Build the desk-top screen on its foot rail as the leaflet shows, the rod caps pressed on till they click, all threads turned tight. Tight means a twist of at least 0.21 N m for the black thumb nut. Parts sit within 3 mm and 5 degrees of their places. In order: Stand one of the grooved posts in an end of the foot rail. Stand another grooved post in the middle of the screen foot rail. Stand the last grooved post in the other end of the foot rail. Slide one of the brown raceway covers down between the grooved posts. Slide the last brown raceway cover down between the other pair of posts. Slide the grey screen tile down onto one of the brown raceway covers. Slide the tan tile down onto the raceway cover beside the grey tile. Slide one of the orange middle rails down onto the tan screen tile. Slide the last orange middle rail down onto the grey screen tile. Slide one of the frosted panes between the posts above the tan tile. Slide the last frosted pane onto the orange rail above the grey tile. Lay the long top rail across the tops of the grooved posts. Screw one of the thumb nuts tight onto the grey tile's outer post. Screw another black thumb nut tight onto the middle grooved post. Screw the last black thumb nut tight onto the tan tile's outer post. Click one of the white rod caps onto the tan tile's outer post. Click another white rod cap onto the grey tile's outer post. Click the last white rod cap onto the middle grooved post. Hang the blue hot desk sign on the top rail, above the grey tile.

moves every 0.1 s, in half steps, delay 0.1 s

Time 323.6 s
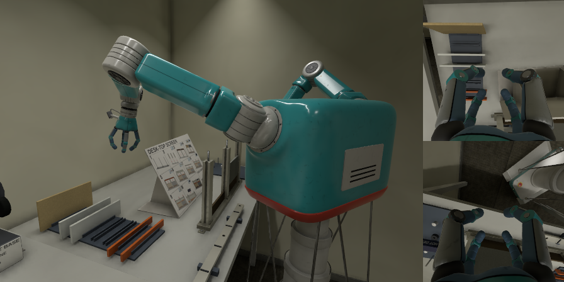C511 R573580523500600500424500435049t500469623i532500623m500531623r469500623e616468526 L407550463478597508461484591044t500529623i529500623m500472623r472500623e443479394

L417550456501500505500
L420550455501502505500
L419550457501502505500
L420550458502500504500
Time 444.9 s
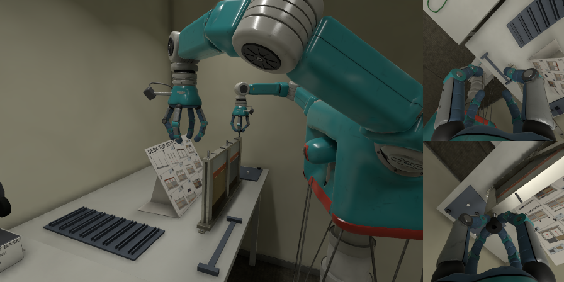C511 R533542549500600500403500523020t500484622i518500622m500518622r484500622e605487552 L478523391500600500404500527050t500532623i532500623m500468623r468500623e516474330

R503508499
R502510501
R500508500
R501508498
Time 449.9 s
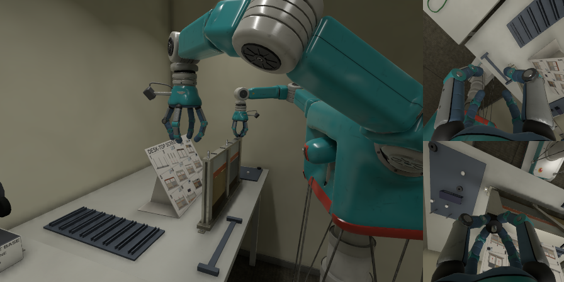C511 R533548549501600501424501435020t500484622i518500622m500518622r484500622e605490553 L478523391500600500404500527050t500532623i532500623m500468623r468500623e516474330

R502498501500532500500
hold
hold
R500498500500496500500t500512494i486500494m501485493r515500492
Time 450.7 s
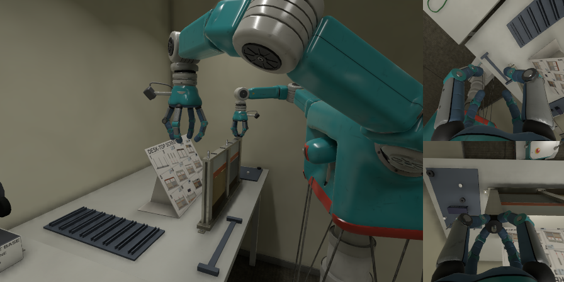C511 R533548549501600500411501455023t500483622i519500622m500519622r483500622e605490553 L478523391500600500404500527050t500532623i532500623m500468623r468500623e516474330

R501498498500406500500t500496500i504500500m500504500r495500500
R501496498500394500500t500494500i506500500m500506500r493500500
R503496499500392500500i504500500m500504500
R502498501500390500500t500497501i502500501r496500501
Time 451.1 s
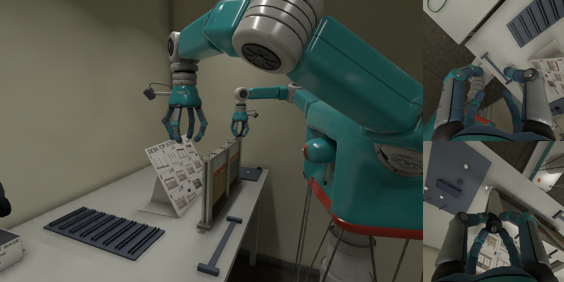C511 R533548549500600500454500411031t500478622i523500622m500523623r478500622e605490554 L478523392500600500404500527050t500532623i532500623m500468623r468500623e516474330

R502498501502390501500
R501498498502390501500t500499501
R501496498500390500500e501494498
R503496499500390500500
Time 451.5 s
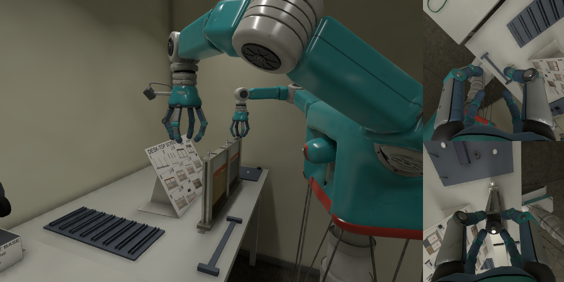C511 R533548549500600500535501406037t500475623i525500623m500525623r474500623e605491554 L478523392500600500404500527050t500532623i532500623m500468623r468500623e516474330

R501496498502390501500
R503498499502390501500
R502496501500390500500
R502498501501392498500
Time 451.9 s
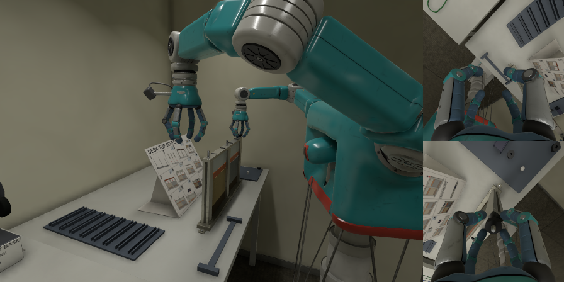C511 R533548548499600500593501463037t500475623i525500623m500525623r474500623e606490553 L478523392500600500404500527050t500532623i532500623m500468623r468500623e516474330

R501498498500392500500
R501498498500390500500
R503496499500390500500
R503496499500390500500
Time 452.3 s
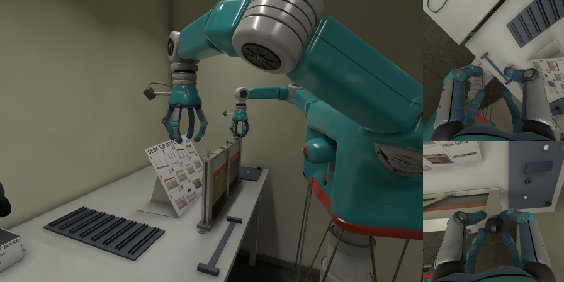C511 R533548548500600500590500543037t500475623i525500623m500525623r474500623e605491554 L478523391500600500404500527050t500532623i532500623m500468623r468500623e516474330

R502496501502390501500
R500498500502390501500e497494498
R501498498500390500500
R501496498500390500500
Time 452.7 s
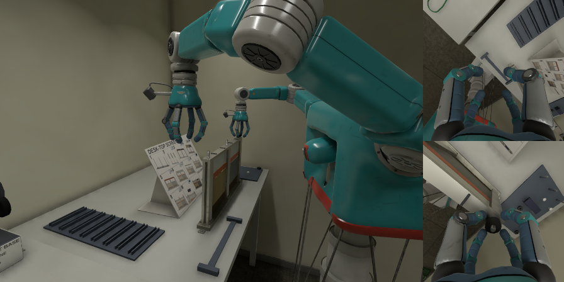C511 R533548549500600500528500596037t500475623i525500623m500525623r474500623e605491554 L478523392500600500404500527050t500532623i532500623m500468623r468500623e516474330

R503498499501392498500
R502498501500392500500
R502498501500390500500
R503496499500390500500
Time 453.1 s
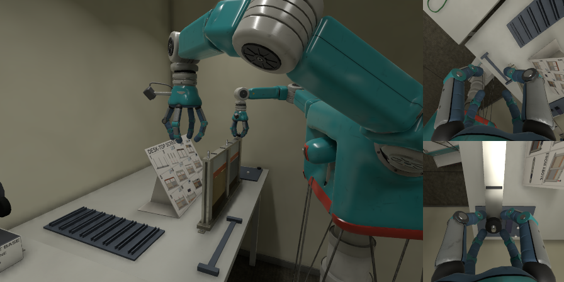C511 R533548548500600499449501586037t500474623i525500623m500525623r474500623e605491554 L478523392500600500404500527050t500532623i532500623m500468623r468500623e516474330

R501496498500398500500
R501498498502436501500
hold
hold
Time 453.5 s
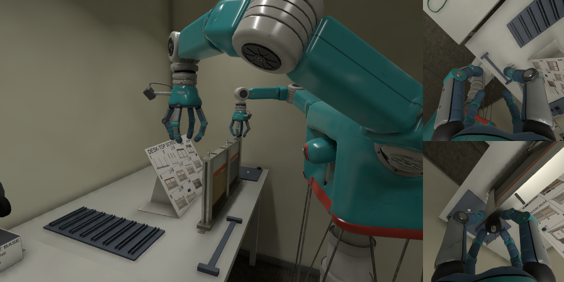C511 R533548548500600500405500532037t500475623i525500623m500525623r474500623e605491554 L478523392500600500404500527050t500532623i532500623m500468623r468500623e516474330

R502496501500500500500
hold
hold
R501498498500504500500t500505500i495500500m500497501r505500500
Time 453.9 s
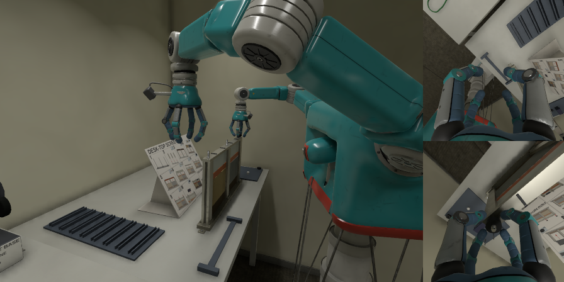C511 R533548549500600500405500532037t500475623i525500623m500525623r474500623e605491554 L478523392500600500404500527050t500532623i532500623m500468623r468500623e516474330

R501498498500508500500t500506500m500491501
R503498499500514500500t500506500i495500500m500496501r506500500
R503496499500520500500t500505500i494500500m500494500r506500500
R502496501500530500500t500503499i497500499m500496498r503500499
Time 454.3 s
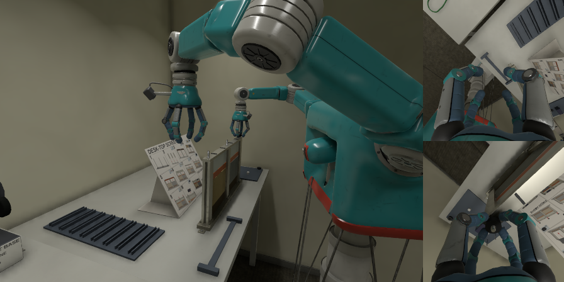C511 R533548548500600500407500538027t500480623i521500623m500520624r478500623e605491554 L478523391500600500404500527050t500532623i532500623m500468623r468500623e516474330

R500498500500544500500t500509496i487500495m500486494r512500495
R500498500500570500500t500514492i480500489m500479488r520500489
R503498499499594502500t500516492i479500488m500478488r521500489
R503496499499604502500t500516491i478500487m500477487r521500488e501494498
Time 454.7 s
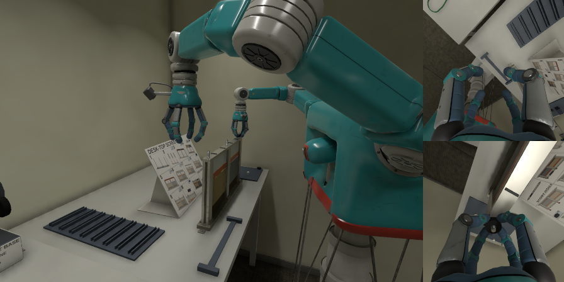C511 R533548548501600500427501568021t500483623i517500623m500517623r483500622e605491554 L478523392500600500404500527050t500532623i532500623m500468623r468500623e516474330

R503496499500606500500t500512494i484500492m500483492r516500492
R500496500500606500500
R503496499499606502500
R503496499499606502500r515500492
